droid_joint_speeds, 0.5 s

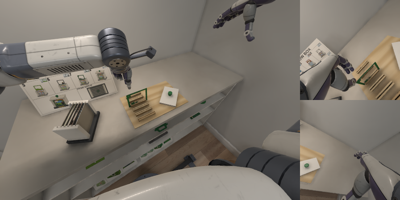R joints 126 75 -82 96 90 -97 21, 479 -440 346, 0 0 -100, 100 0 0, 96, tips 15 -37 106, 21 130 107, 4 130 108, -12 131 104, -31 125 84. L joints 106 19 -88 109 69 -91 90, 507 -21 171, 0 -1 -100, -100 -1 0, 20, tips 15 -29 125, 24 -64 125, 6 -65 125, -10 -40 66, -21 -39 60. Torso joints 581. Base. Camera 125 -21 471, 64 -18 -75, -26 -96 0

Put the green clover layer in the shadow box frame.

[0.00, 0.00, 0.00, 0.00, 0.00, 0.00, 0.00, 0.00, 0.000, 0.000, 0.000, 0.000, 0.000, 0.000, 0.000, 0.000, 0.000, 0.000, 0.000, 0.000, 0.000, 0.000, 0.000, -0.08, -0.24, -0.08, -0.20, -0.05, -0.14, 0.31, 0.79, 0.000, 0.000, 0.000, 0.000, 0.000, 0.000, 0.000, 0.000, 0.000, 0.000, 0.000, 0.000, 0.000, 0.000, 0.000, 0.000, 0.000, 0.000, 0.000]
